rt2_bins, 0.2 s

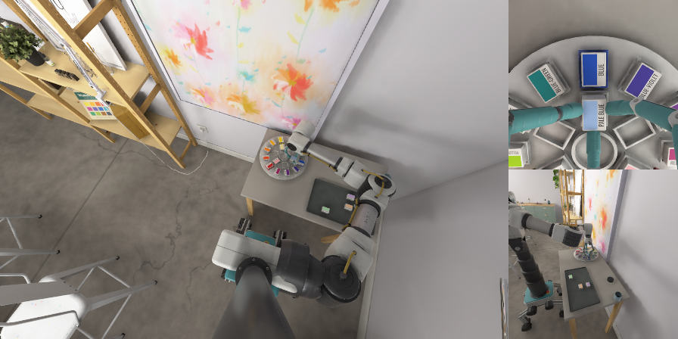R 571 -45 42, 0 0 -100, -80 59 0, 26, tips 0 -19 199, 18 10 199, -16 9 199. Base. Camera 37 12 1129, 34 11 -93, 31 -95 0

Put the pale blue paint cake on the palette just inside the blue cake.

0 128 128 124 128 128 128 239 128 128 128 128 128 128 128 128 128 128 128 128
